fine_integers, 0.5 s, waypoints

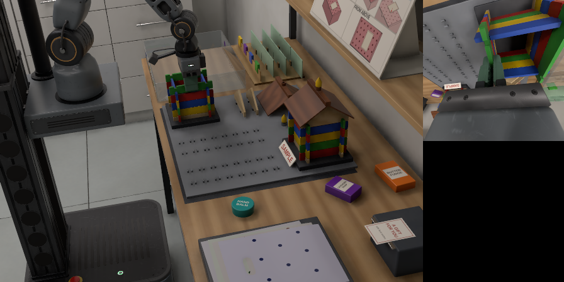R 389 -108 132, 1 0 -100, -1 100 0, 5. Base. Camera 224 -1614 890, 12 84 -53, 98 -18 -7
38888,-10794,13204,-176,31359,-9,530,0,0,0

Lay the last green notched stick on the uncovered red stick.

38920,-10816,12743,-173,31351,-9,48,23,3,1
